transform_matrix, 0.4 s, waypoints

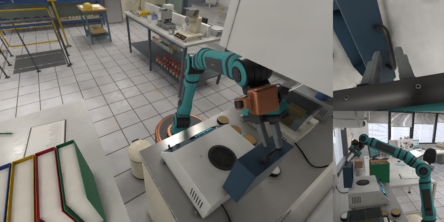R 318 702 1283, 0 67 -74, -1 74 67, 26. Camera 747 778 1657, -41 -62 -67, -85 52 4
matrix: -1.000 -0.006 0.001 0.318 -0.004 0.743 0.669 0.702 -0.004 0.669 -0.743 1.283; gripper: 0.026

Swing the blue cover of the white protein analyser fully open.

matrix: -1.000 -0.004 -0.003 0.319 -0.005 0.742 0.671 0.611 0.000 0.671 -0.742 1.298; gripper: 0.091
